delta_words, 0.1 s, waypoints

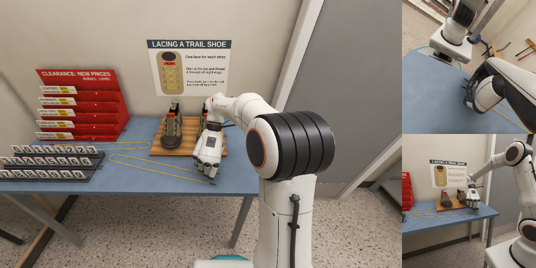R 50 570 432, -1 100 -1, -26 -1 -96, 0, tips 24 57 155, 26 75 156, 9 62 95, -14 57 85, -30 57 76. Base. Camera 587, 0 63 78, 100 0 0

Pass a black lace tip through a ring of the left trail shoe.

R right 4 up 15 away 6 tipaway 4 ccw 9 tipright 2t503519489i504483489m500501495r499501495l500501497 B500499500
